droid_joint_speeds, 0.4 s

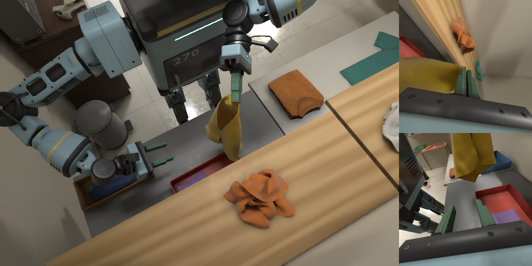R joints 34 86 -46 119 147 -51 -95, 313 -254 254, 1 91 -42, 100 -1 1, 45. L joints 142 21 -102 143 -138 72 -1, 359 -29 487, 80 -49 -36, 8 -49 87, 2. Torso joints 499. Base. Camera 610 -234 1045, -35 13 -93, 47 88 -6

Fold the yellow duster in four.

[0.00, 0.00, 0.00, 0.01, 0.00, 0.00, 0.00, 0.59, 0.00, 0.00, 0.00, 0.00, 0.00, 0.00, 0.00, 0.97, 0.000, 0.000, 0.000, 0.000]
